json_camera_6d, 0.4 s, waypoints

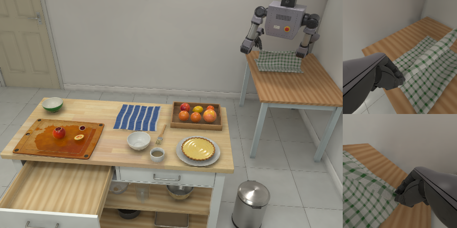R 1367 -676 3149, -14 79 59, -11 -61 79, 0, tips 14 39 125, 21 51 126, 5 50 124, -12 43 56, -28 40 51. L 944 -686 3150, 26 96 9, -36 18 -91, 0, tips 12 -47 123, 21 -50 125, 5 -60 123, -12 -43 56, -28 -40 50. Base. Camera 1452, 2 -81 -58
{"right": {"position": [1.367, -0.676, 3.149], "rotation": [-0.983, -0.044, -0.176, -0.113, -0.608, 0.786], "gripper": 0.000, "thumb": [0.014, 0.039, 0.125], "index": [0.021, 0.051, 0.126], "middle": [0.005, 0.050, 0.124], "ring": [-0.012, 0.043, 0.056], "little": [-0.028, 0.040, 0.051]}, "left": {"position": [0.944, -0.686, 3.150], "rotation": [0.896, -0.204, -0.395, -0.362, 0.182, -0.914], "gripper": 0.000, "thumb": [0.012, -0.047, 0.123], "index": [0.021, -0.050, 0.125], "middle": [0.005, -0.060, 0.123], "ring": [-0.012, -0.043, 0.056], "little": [-0.028, -0.040, 0.050]}, "base": [0.000, 0.000, 0.000]}

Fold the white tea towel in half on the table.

{"right": {"position": [1.367, -0.688, 3.086], "rotation": [-0.981, -0.054, -0.187, -0.118, -0.602, 0.790], "gripper": 0.000, "thumb": [0.018, 0.062, 0.116], "index": [0.020, 0.038, 0.121], "middle": [0.005, 0.044, 0.120], "ring": [-0.012, 0.043, 0.056], "little": [-0.027, 0.040, 0.051]}, "left": {"position": [0.944, -0.699, 3.088], "rotation": [0.877, -0.304, -0.373, -0.420, -0.106, -0.901], "gripper": 0.000, "thumb": [0.017, -0.066, 0.114], "index": [0.020, -0.036, 0.119], "middle": [0.005, -0.057, 0.121], "ring": [-0.012, -0.043, 0.056], "little": [-0.027, -0.040, 0.051]}, "base": [0.000, 0.000, 0.000]}
